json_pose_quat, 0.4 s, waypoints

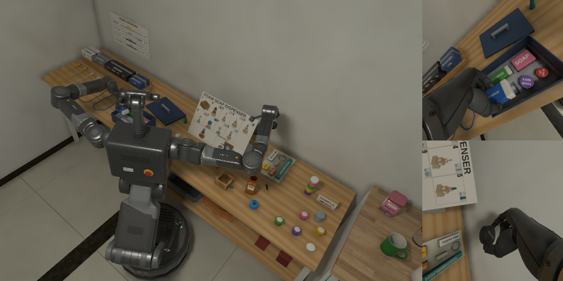R 372 -665 298, 8 -46 -88, 98 18 0, 28, tips 15 17 124, 15 75 126, 6 45 63, -10 43 56, -22 41 51. L 499 294 129, -22 12 -97, -84 48 25, 28, tips 15 -17 124, 15 -75 125, 6 -45 63, -10 -43 56, -22 -42 51. Base. Camera -960 -394 1482, 69 4 -72, 13 -99 8
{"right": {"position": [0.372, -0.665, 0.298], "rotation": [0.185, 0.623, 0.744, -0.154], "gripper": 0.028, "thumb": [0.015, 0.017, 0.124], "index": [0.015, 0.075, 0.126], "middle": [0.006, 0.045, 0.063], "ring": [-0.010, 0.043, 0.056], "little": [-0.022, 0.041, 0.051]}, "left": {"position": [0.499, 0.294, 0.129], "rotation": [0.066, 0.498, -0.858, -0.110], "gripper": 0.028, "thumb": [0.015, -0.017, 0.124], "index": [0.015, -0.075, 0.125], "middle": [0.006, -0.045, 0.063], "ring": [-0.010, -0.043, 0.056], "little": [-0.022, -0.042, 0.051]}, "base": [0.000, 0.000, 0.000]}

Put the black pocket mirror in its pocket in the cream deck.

{"right": {"position": [0.375, -0.744, 0.178], "rotation": [0.173, 0.663, 0.710, -0.163], "gripper": 0.012, "thumb": [0.016, 0.035, 0.121], "index": [0.017, 0.057, 0.122], "little": [-0.021, 0.040, 0.052]}, "left": {"position": [0.499, 0.296, 0.122], "rotation": [0.065, 0.498, -0.858, -0.109], "gripper": 0.013, "thumb": [0.016, -0.035, 0.121], "index": [0.016, -0.057, 0.122], "middle": [0.007, -0.045, 0.063], "ring": [-0.011, -0.042, 0.056]}}
